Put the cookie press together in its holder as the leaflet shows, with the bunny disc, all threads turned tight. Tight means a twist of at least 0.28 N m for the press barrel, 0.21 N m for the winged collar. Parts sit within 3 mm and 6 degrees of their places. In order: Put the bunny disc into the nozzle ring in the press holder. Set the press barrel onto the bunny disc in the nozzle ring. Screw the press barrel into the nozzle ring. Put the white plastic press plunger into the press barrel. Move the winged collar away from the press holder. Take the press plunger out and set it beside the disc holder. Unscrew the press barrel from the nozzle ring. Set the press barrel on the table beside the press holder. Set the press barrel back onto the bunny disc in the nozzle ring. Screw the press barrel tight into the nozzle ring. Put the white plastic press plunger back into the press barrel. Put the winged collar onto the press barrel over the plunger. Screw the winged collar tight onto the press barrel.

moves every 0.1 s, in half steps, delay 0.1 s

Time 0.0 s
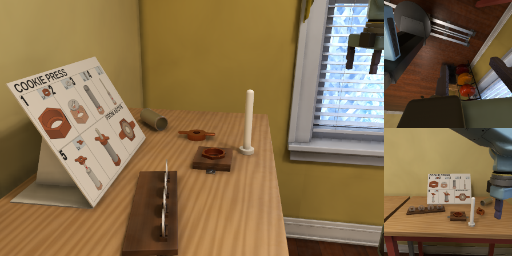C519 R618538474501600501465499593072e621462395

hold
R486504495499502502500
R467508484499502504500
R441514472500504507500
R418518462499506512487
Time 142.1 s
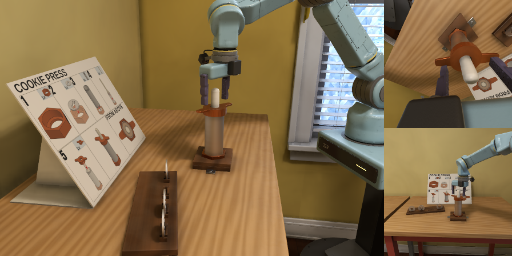C519 R522555471500600500440500420072e589483512

R482500507500442500500
R488500503500458500500
R493506502500478500500
R496516499
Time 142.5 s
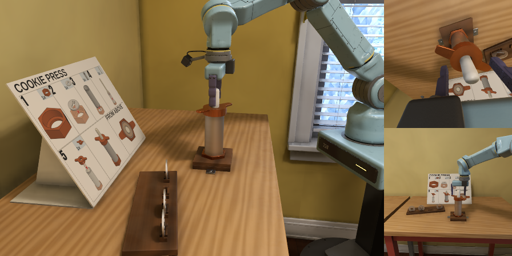C519 R518555472500600500481500402072e585486515

R498522499
R500522500
R502514501
R501506498
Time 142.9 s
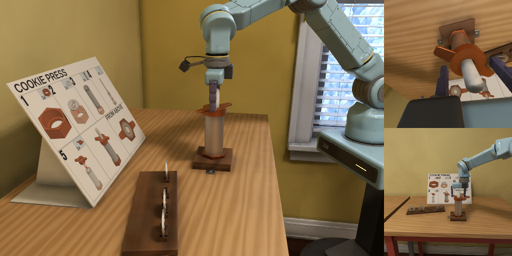C519 R517560473500600500484500401072e584488515

hold
hold
R498502496500500500495
R499502492500500500460
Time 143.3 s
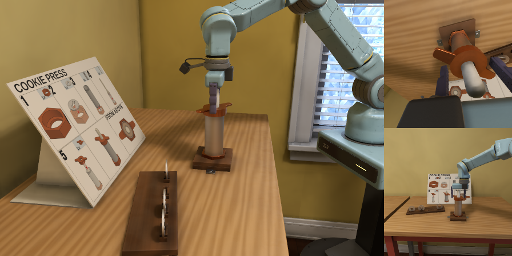C519 R517560472500600500484500401072e583488515

R499502492500500500460
R500500497500500500460
R500500500500500500490
R500500500499504502490
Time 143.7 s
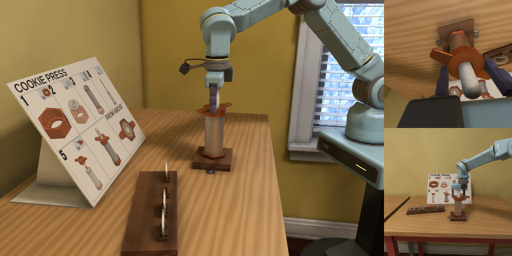C519 R517560471500600501484501401061e583488514

R507500498499524502490
R514500495500550500500
R517500491500574500500
R520500487500590500500
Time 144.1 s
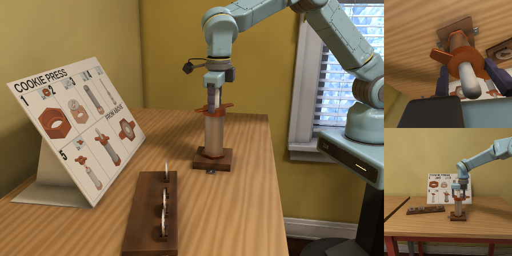C519 R518560471500600500465500406061e585487513

R519500482499598502500
R516500479499602502500
R511500476499602502500
R505500474499602502500
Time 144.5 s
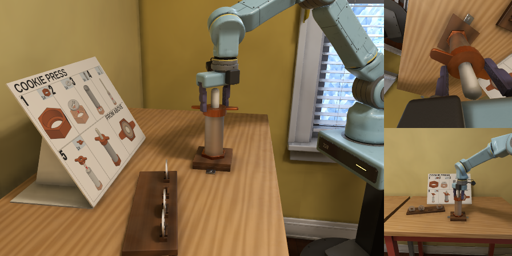C519 R523561467501600500408501461061e590484506

R499500472502604501500
R495500471502606501500
R489500471500610503500
R484500475500610503500
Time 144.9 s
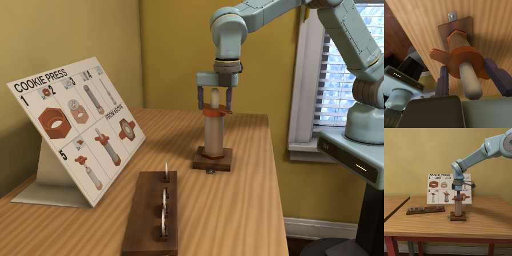C519 R523561461501600500404501529061e591485499

R479500479500612503500
R472500484500614503500
R470500490500614503500
R468500496503612502500
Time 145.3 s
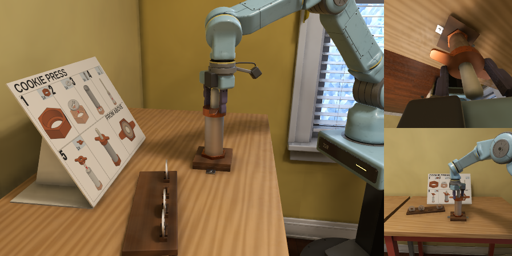C519 R519561457501600499459501591061e590490491

R469500501503612502500e492530464
R470500510502614501500e493528467
R473500515502612501500
R478498519502612501500
